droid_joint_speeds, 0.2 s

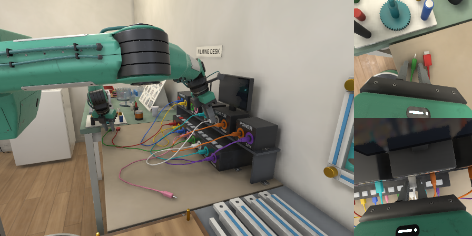R joints 96 24 -102 79 -104 68 -121, 767 -116 156, 42 0 -91, 0 -100 0, 20. L joints 87 57 -119 137 -129 92 -30, 394 308 15, 20 37 -91, 88 -47 0, 27. Torso joints 621. Camera 360 -805 400, 34 89 -29, 94 -35 1

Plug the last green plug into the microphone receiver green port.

[0.00, 0.00, 0.00, 0.00, 0.00, 0.00, 0.00, 0.68, 0.00, 0.00, 0.00, 0.01, -0.01, 0.01, 0.01, 0.96, 0.000]
